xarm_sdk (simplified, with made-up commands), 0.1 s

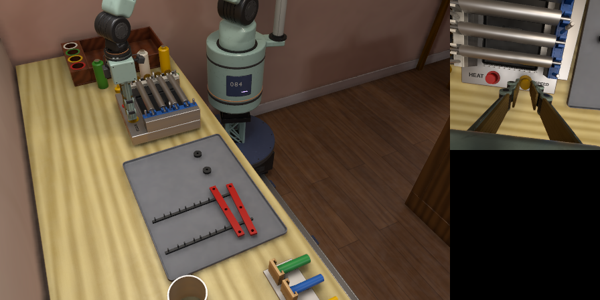R 504 -474 92, 0 0 -100, 96 29 0, 29. Base. Camera 1701 -249 980, -73 8 -68, 11 99 0
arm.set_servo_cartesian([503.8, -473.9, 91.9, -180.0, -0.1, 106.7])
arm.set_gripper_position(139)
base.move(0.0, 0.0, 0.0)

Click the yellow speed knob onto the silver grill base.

arm.set_servo_cartesian([503.8, -473.9, 87.9, -180.0, 0.0, 106.7])
arm.set_gripper_position(0)
base.move(0.1, 0.1, 0.0)
